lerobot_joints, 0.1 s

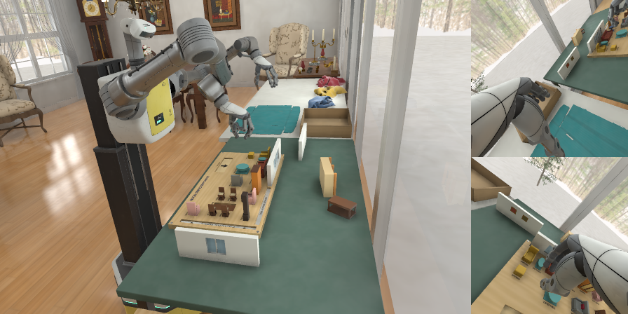R joints 115 37 -98 123 -112 75 -61, 469 3 140, 1 1 -100, 100 -3 1, 23, tips 15 31 135, 26 70 135, 7 69 135, -11 43 71. L joints -5 81 34 115 99 -83 -8, 474 540 235, 0 0 -100, -87 50 0, 104, tips 9 10 133, 25 -112 135, 7 -113 135, -11 -113 131. Torso joints 638. Base. Camera 786 -1186 596, -26 88 -41, 97 25 -8
{"right_j1.pos": 114.9, "right_j2.pos": 36.7, "right_j3.pos": -97.8, "right_j4.pos": 123.5, "right_j5.pos": -111.6, "right_j6.pos": 74.6, "right_j7.pos": -61.4, "right_grip.pos": 22, "right_thumb_x.pos": 15.3, "right_thumb_y.pos": 31.0, "right_thumb_z.pos": 134.7, "right_index_x.pos": 25.8, "right_index_y.pos": 70.0, "right_index_z.pos": 135.5, "right_middle_x.pos": 7.0, "right_middle_y.pos": 69.4, "right_middle_z.pos": 135.4, "right_ring_x.pos": -10.6, "right_ring_y.pos": 43.3, "right_ring_z.pos": 71.2, "left_j1.pos": -5.5, "left_j2.pos": 81.2, "left_j3.pos": 33.8, "left_j4.pos": 114.9, "left_j5.pos": 98.9, "left_j6.pos": -82.7, "left_j7.pos": -7.5, "left_grip.pos": 100, "left_thumb_x.pos": 8.8, "left_thumb_y.pos": 10.0, "left_thumb_z.pos": 133.1, "left_index_x.pos": 24.9, "left_index_y.pos": -112.4, "left_index_z.pos": 134.9, "left_middle_x.pos": 6.5, "left_middle_y.pos": -112.6, "left_middle_z.pos": 135.3, "left_ring_x.pos": -11.3, "left_ring_y.pos": -113.2, "left_ring_z.pos": 131.3, "t1.pos": 637.7, "forward.pos": 0.0, "left.pos": 0.0, "turn_left.pos": 0.0}

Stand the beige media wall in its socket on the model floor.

{"right_j1.pos": 114.6, "right_j2.pos": 37.6, "right_j3.pos": -98.2, "right_j4.pos": 122.7, "right_j5.pos": -111.8, "right_j6.pos": 73.8, "right_j7.pos": -62.8, "right_grip.pos": 22, "right_thumb_x.pos": 15.1, "right_thumb_y.pos": 30.8, "right_thumb_z.pos": 134.7, "right_index_x.pos": 25.8, "right_index_y.pos": 70.0, "right_index_z.pos": 135.5, "right_middle_x.pos": 7.0, "right_middle_y.pos": 69.4, "right_middle_z.pos": 135.4, "right_ring_x.pos": -10.5, "right_ring_y.pos": 43.4, "right_ring_z.pos": 70.7, "left_j1.pos": -5.5, "left_j2.pos": 81.2, "left_j3.pos": 33.8, "left_j4.pos": 115.0, "left_j5.pos": 98.9, "left_j6.pos": -82.7, "left_j7.pos": -7.5, "left_grip.pos": 100, "left_thumb_x.pos": 8.8, "left_thumb_y.pos": 9.9, "left_thumb_z.pos": 133.1, "left_index_x.pos": 24.9, "left_index_y.pos": -112.5, "left_index_z.pos": 134.8, "left_middle_x.pos": 6.5, "left_middle_y.pos": -112.5, "left_middle_z.pos": 135.3, "left_ring_x.pos": -11.3, "left_ring_y.pos": -113.2, "left_ring_z.pos": 131.3, "t1.pos": 637.7, "forward.pos": 0.0, "left.pos": 0.0, "turn_left.pos": 0.0}
